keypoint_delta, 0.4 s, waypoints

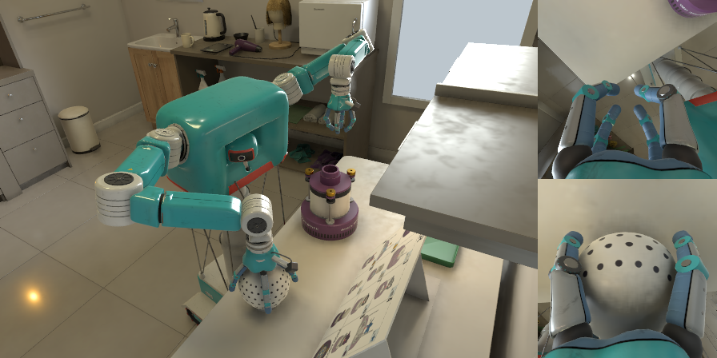R -57 713 627, 0 100 0, -99 0 -13, 126, tips 0 -76 121, 77 0 121, 0 77 121, -77 0 120. L 206 582 1185, 0 100 -1, -35 -1 -94, 31, tips 0 22 123, 23 0 123, 0 -22 123, -22 0 123. Base. Camera 783, -3 55 84, 100 6 0

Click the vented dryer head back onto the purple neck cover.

R502498502t500505502i493500503m500492503r510500503 L500500500498500496501500504t500500500i500500500m500501500r499500500 B500500500
